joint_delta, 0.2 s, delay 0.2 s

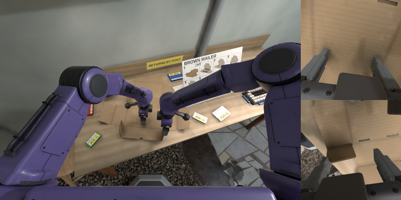R joints 113 12 38 107 -62 -47 4, 418 -77 841, 0 0 -100, 100 -8 0, 94. L joints 103 -15 19 73 -17 -39 -43, 506 36 775, 0 0 -100, -100 9 0, 94. Torso joints 792. Base. Head 0 55. Camera 116 0 1498, 58 0 -82, 0 -100 0

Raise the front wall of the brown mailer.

R478517527396587433402500 L481498494486497506498499 T499 B500500500
